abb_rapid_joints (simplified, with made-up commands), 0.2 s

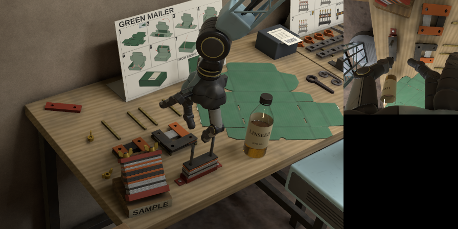R joints -34 15 5 130 -5 33 41, 442 288 140, 4 0 -100, 100 2 4, 36, tips 0 -31 176, 30 122 160, 0 28 178, -30 124 158. Torso joints 511. Base. Camera -395 1070 1030, 62 -51 -60, -58 -81 8
MoveAbsJ [-33.8,15.3,4.6,130.2,-5.1,32.8,41.2], v10, fine, tool0;
g_MoveTo 36.0;
Set_thumb [0.0,-30.8,175.6];
Set_index [30.3,121.6,159.9];
Set_middle [0.0,28.5,178.3];
Set_ring [-30.3,124.0,157.6];
Set_torso [511.4];
Set_base [0.0,0.0,0.0];

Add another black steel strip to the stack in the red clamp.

MoveAbsJ [-29.9,19.6,4.0,125.8,-4.6,33.2,36.1], v300, fine, tool0;
Set_thumb [0.0,-30.4,175.5];
Set_index [30.3,125.0,156.5];
Set_middle [0.0,28.0,178.2];
Set_ring [-30.3,124.2,157.5];
